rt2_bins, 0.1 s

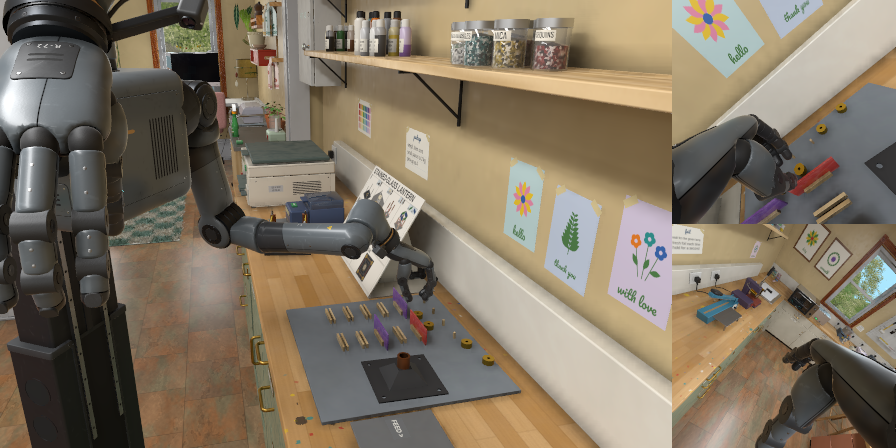R 480 -500 529, -1 0 -100, 50 -87 -1, 96, tips 17 -13 122, 29 106 123, 6 107 125, -18 107 121. L 546 352 107, 7 5 -100, -85 -52 -8, 18, tips 16 -30 124, 25 -65 125, 6 -64 124, -13 -40 67. Base. Camera 740 -762 660, -31 89 -32, 94 33 0

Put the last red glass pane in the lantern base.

0 128 128 128 128 128 128 0 128 128 128 128 128 128 128 128 128 128 128 128 131 125 124 128 128 129 206 128 128 128 128 128 128 128 128 128 128 128 128 128 128 128
